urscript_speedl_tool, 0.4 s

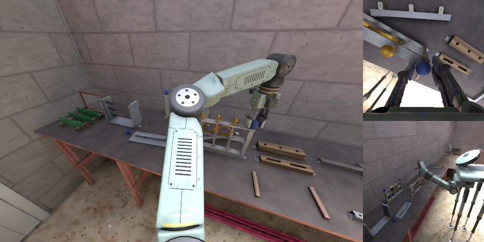R 333 322 452, 0 100 0, 99 0 17, 40. Base. Head 4 35. Camera 559, 0 57 82, 100 0 0

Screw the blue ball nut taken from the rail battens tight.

speedl(in_tool([0.000, 0.000, 0.000, 0.00, 0.00, -1.41]), a=5)
rq_move(254)
set_base([0.000, 0.000, 0.000])
set_head([0.00, 0.00])
